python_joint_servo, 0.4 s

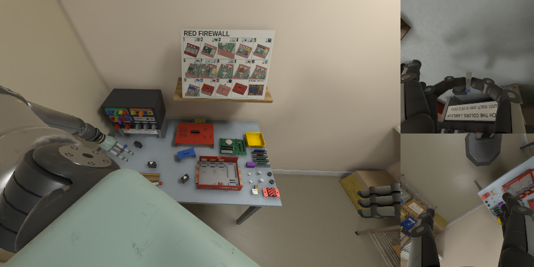R joints 152 53 -126 131 -81 37 70, 384 -270 1329, 0 0 -100, 0 100 0, 126, tips 0 -75 145, 23 74 147, 0 74 147, -23 74 147. L joints 32 93 -99 72 -6 28 -6, 263 719 916, 30 -12 -95, 9 99 -9, 5, tips 0 14 129, 23 -89 139, 0 -8 131, -23 -89 140. Torso joints 933. Base. Camera 117 45 1656, 53 36 -76, 56 -83 0
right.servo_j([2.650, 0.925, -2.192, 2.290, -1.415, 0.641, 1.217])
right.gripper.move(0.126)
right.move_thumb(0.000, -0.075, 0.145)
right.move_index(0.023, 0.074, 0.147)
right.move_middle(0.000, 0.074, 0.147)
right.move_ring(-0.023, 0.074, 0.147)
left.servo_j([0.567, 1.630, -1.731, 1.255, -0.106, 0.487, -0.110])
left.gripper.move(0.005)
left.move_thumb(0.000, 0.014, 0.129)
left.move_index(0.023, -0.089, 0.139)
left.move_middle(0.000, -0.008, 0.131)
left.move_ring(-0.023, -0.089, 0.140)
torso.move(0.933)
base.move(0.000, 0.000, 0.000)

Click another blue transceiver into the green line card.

left.servo_j([0.569, 1.536, -1.658, 1.088, -0.328, 0.718, -0.656])
left.gripper.move(0.000)
left.move_thumb(0.000, 0.010, 0.126)
left.move_index(0.023, -0.079, 0.145)
left.move_middle(0.000, -0.002, 0.127)
left.move_ring(-0.023, -0.085, 0.142)
